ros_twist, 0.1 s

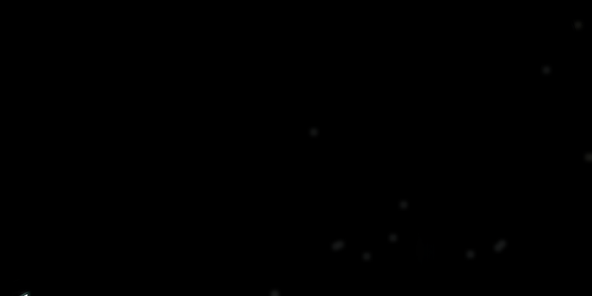R 404 196 1214, 59 55 -58, 73 -7 68, 0, tips 33 78 94, 29 110 121, 6 41 64, -10 38 58, -22 38 55. L 360 362 1339, 0 0 -100, -100 0 0, 96, tips 15 12 123, 21 -106 124, 4 -106 125, -13 -107 122, -28 -104 102. Camera 686 -330 1517, -51 81 -28, 85 53 0

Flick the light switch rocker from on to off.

finished: true
